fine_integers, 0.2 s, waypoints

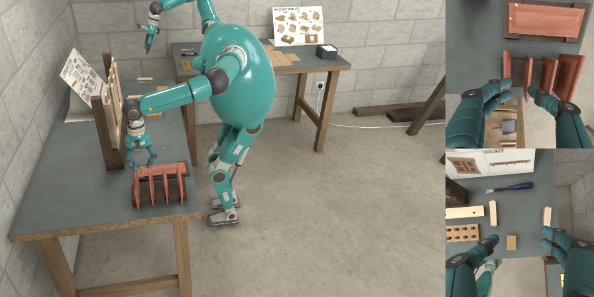R 406 -407 1022, 30 0 -95, -3 -100 -1, 68, tips 0 -43 145, 12 42 146, -12 42 146. L 460 583 915, -1 0 -100, -100 0 1, 24, tips 0 21 145, 12 -20 147, -12 -20 146. Base. Camera 380 1640 1703, -17 -80 -57, -98 20 1
40553,-40691,102191,-31025,555,-4776,6756,0,-4288,14514,1152,4171,14633,-1151,4184,14649,46018,58324,91501,22151,-22179,-209,2438,0,2123,14513,1152,-2032,14680,-1152,-2019,14631,0,0,0

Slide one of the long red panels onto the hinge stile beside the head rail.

40453,-40525,102338,-30994,506,-4758,6851,0,-4289,14514,1152,4276,14630,-1151,4187,14653,45898,58421,91504,22154,-22177,-185,2486,0,2152,14522,1151,-2064,14625,-1151,-2130,14594,3061,-2123,9
